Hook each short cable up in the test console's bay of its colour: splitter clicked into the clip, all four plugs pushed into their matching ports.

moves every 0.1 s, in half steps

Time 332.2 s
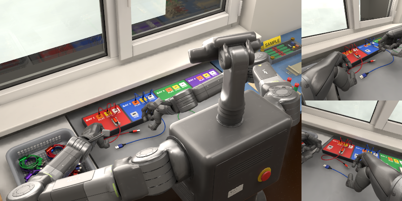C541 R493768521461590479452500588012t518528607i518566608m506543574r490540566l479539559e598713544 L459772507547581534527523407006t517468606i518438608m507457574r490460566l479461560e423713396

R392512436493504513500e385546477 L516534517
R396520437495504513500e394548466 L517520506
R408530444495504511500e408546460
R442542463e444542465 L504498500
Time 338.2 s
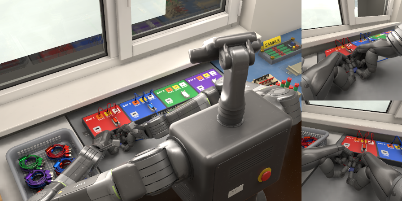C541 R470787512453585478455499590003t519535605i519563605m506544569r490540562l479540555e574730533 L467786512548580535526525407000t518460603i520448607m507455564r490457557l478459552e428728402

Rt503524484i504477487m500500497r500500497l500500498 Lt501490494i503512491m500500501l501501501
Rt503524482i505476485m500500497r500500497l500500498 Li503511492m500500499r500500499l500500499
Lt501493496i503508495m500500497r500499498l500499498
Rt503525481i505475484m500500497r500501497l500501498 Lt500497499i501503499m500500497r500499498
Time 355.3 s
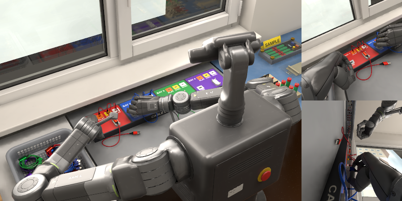C541 R481773553438548562422472444000t516537603i518560609m507545563r490543556l478542551e604734534 L452769512527594523541511409000t517460606i519448608m506456568r490458561l478459555e423717405

hold
R502500500
R500502500
R500504500
R502504500t504519490i505476482
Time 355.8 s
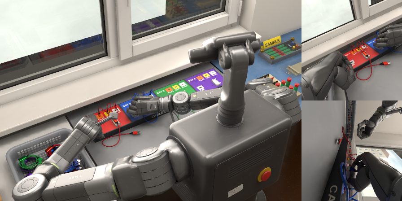C541 R480774553438548562422472444000t516537603i518560609m507545563r490543556l478542551e604735534 L452769512527594523541511409000t517460606i519448608m506456568r490458561l478459555e423717405

hold
R504500502
R505502506 Lt500499499
R505502506502500500500
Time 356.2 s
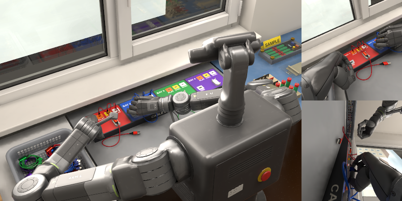C541 R481774554438548562422472444000t516537603i519560609m507545563r490543556l478542551e604735533 L452769512527594523541511409000t517460606i519448608m506456568r490458561l478459555e423717405

R504502504504498498500
R504500500506496497500
R504502498508494497500
R504502496510492497500
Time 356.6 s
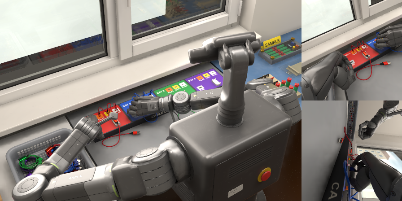C541 R481774554437547562423474442000t516537603i519560609m507545563r490543556l478542551e604735534 L452769512527594523541511409000t517460606i519448608m506456568r490458561l478459555e423717405

R505504493512490495500
R505506491512490495500
hold
R506506495
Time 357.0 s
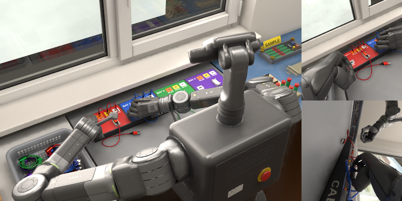C541 R481774553435545561426481435000t515537603i519560609m507545563r490543556l478542551e604733535 L452769512527594523541511409000t517460606i519448608m506456568r490458561l478459555e423717405

R506506497
hold
hold
R508508497
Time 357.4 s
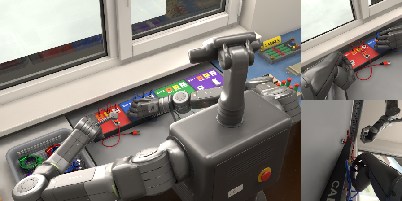C541 R481774553435545561426481435000t515537603i519560609m507545563r490543556l478542551e604733535 L452769512527594523541511409000t517460606i519448608m506456568r490458561l478459555e423717405

hold
R506510499
R504512500
R506512497
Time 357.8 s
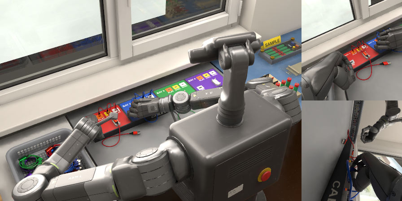C541 R481775553434544561426480435000t514538603i519560609m507545563r490543556l478542551e604734534 L452769512527594523541511409000t517460606i519448608m506456568r490458561l478459555e423717405

R508512495
R508514499
Lt501498499
R506512501
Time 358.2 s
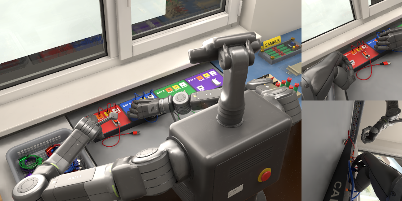C541 R481775552434544561426480435000t514538603i519560609m507545563r490543556l478542551e604735534 L452769512527594523541511409000t517460606i519448608m506456568r490458561l478459555e423717405

R506512499
hold
hold
R504512500
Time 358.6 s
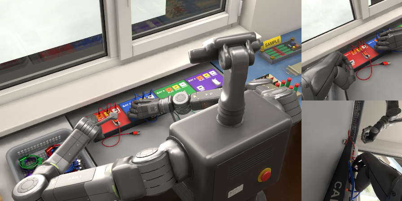C541 R481775552434544561426480435000t514538603i519560609m507545563r490543556l478542551e604735534 L452769512527594523541511409000t518460606i519448608m506456568r490458561l478459555e423717405

hold
R506514497
R506516499
R506518499
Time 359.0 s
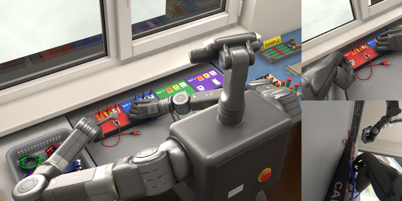C541 R481776552434544561426480435000t513538603i519560609m507545563r490543556l478542551e603735534 L452769512527594523541511409000t518460606i519448608m506456568r490458561l478459555e423717405

hold
R504516500
hold
hold
R504510500
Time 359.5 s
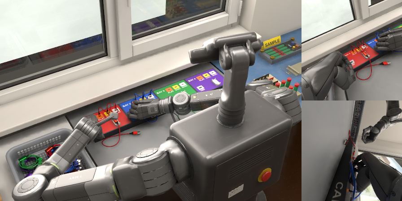C541 R481776552434544561426480435000t512538602i519560609m507545563r490543556l478542551e603736533 L453769512526594523541511409000t518460606i519448608m506456568r490458561l478459555e423717405

R504504502
R504500502
R502498502
hold
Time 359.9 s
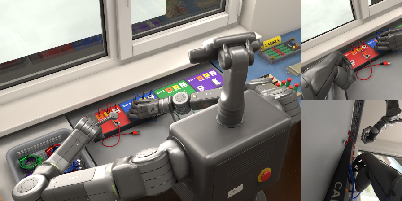C541 R480776552435545561426481435000t513538603i519560609m507545563r490543556l478542551e603734534 L452769512527594523541511409000t518460606i519448608m506456568r490458561l478459555e423717405

hold
R502498500t506517492i504476483
R502498498t506512495i503482487m500499503r500499502l500499501
R502496498t505501501i501494495m500498507r500498507l500499503
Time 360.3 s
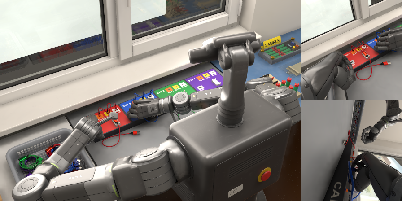C541 R481775552435545561426481435000t514537603i519560609m507545564r490542557l478541551e603734534 L452769512527594523541511409000t518460606i519448608m506456568r490458561l478459555e423717405

R502496496t504493504i499503498m500500508r500498506l501497506
R501492494503504494500t504492504i499505498m500499508l501498507
R499488492505510489500t503492503m500500506r500500502
R501484494507514487500i499503500r500500502e466418539
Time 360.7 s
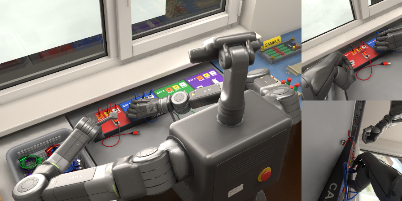C541 R481774552438546564424485437010t518529607i518564607m507543573r490541562l478539558e601727538 L452769512526594523541511409000t518460606i519448608m506456568r490458561l478459555e423717405

R503488494507514485500t500499500i499500500r500500502e463426532
R502486498505514487500t500502499r500500502l500500501e462436524
R500490500505512487500t499502499i500499500r500500502e465450515
R498488502505512487500
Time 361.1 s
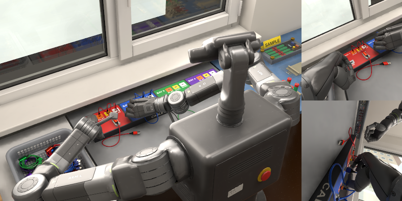C541 R481772552451549572416496445010t518529606i518564608m507544575r490541565l478539560e594714543 L452769512527594523541511409000t518460606i519448608m506456568r490458561l478459555e423717405

R498490502505512487500
R500492500
hold
hold
hold
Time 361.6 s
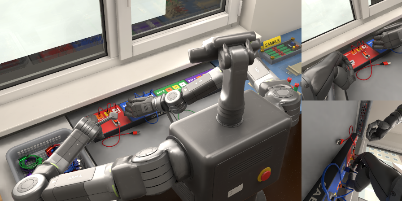C541 R481771552456550575414500449010t517529606i518564608m507544575r490541566l478539560e590709544 L452769512527594523541511409000t518460606i519448608m506456568r490458561l478459555e423717405

R502498500t500504500i500495500
R502500500
R502502500
R502502500t500502500i500495500
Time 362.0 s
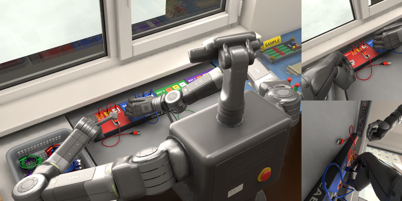C541 R481772552456550575414500449004t517533606i518560608m507544575r490541566l478539560e590709544 L452769512527594523541511409000t518460606i519448608m506456568r490458561l478459555e423717405

R502502500t500502500i500495500
R504506498t500501500i500497500
R506516497t501507496i502492495m500500498r500500499l501500499
R508526499t503517490i504483488m500500497r500500497l501500497
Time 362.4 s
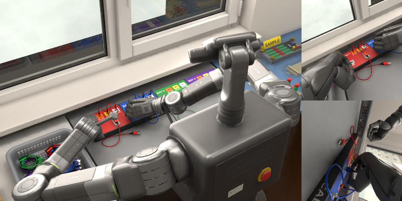C541 R481773552456549575414500449002t516534606i519558608m507544574r490541565l479539559e590711544 L452769512527594523541511409000t518460606i519448608m506456568r490458561l478459555e423717405

R510532499t505526482i506476480m500500497
R512540499t506526482i506475480m500500497r500500497
R510542497t506527481i506474479m500500497r500500497l501501497
R510544497m500500497
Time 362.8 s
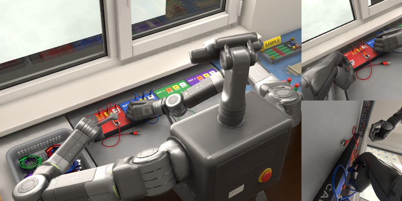C541 R481775552456548576414500449000t513536604i518558607m507544570r490540562l479539556e590714543 L453769512526594523541511409000t518460606i519448608m506456568r490458561l478459555e423717405

R508534495t508525484m500500497r500500497
Rm500500497r500501497l500500498
hold
Rm500500497r500501497l500500498
hold
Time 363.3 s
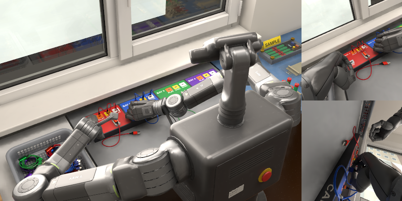C541 R481775552455548575414499449000t511537603i518559607m507544565r490541557l479540553e591714543 L453769512526594523541511409000t518460606i519448608m506456568r490458561l478459555e423717405

R508532495
R508534495m500501498r500501499l500501499
R510538497
R514538499
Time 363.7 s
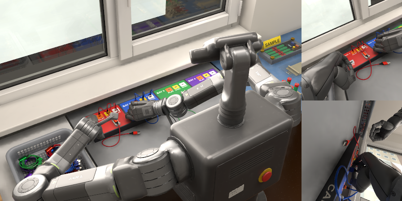C541 R481776552455548575414499449000t509538602i518560608m507545563r490542556l478541551e591715543 L453769512526594523541511409000t518460606i519448608m506456568r490458561l478459555e423717405

R514538499
R512538497i507472479r499501499l500501499
R510534497
R508532495
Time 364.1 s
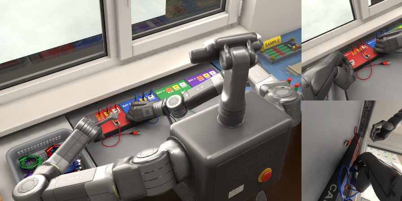C541 R482776552455548575414499449000t509538602i518560608m507545563r490543555l478542551e591716543 L453769512526594523541511409000t518460606i519448608m506456568r490458561l478459555e423717405

hold
hold
R506518499t511521488i506474481m500500501r500500501l500500501 Lt500500499i500501499m500500501
R504506502t509511496i503484491m500499505r500499502 Lt500506501i499494500m500500502r500500502l501501502
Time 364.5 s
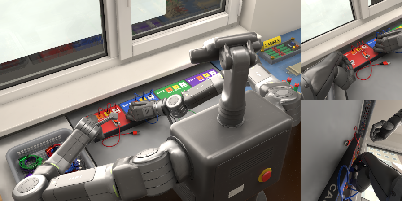C541 R482776552455549575414499449000t510538603i518560608m507545563r490543556l478542551e591715543 L453769512526594523541511409000t517460606i519448608m506456568r490458561l478459555e423717405

R502498504t507498502i500498498m499499509r500498506l501498505 L509500505499506506500t499512501i498486500m500500505r500501505l501502503
R504492502t506494504i499503500m499501507r500498509l501497508 L519498508497512512500t500514502i498484500m500500505l500501504
R513488485t507493504i499504500m500500506e500480504 L529498511496518520500t500510502m500501504r500501503l500501502
R525480464500502498500t506494502i499503500e507478505 L535498513496522524500t500505500m500500502l500500502
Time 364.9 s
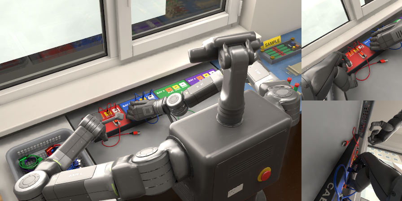C541 R483774550456550575414500449008t518531607i518563608m506544572r490541565l478539559e591712544 L456769514519596519531513406015t517474608i517432608m506457574r490460565l478461559e423717408

R540462436491506495500t502497500m500499503r500500502e513464509 L541500512494524527500i500499500r500500501
R553448421479512490500t500500499i500500499e513450511 L545502512495526529500
R564446430463520489500t498501500i500499500e523440512 L545500514495528531500
R570458451449528489500 L543502514495528531500
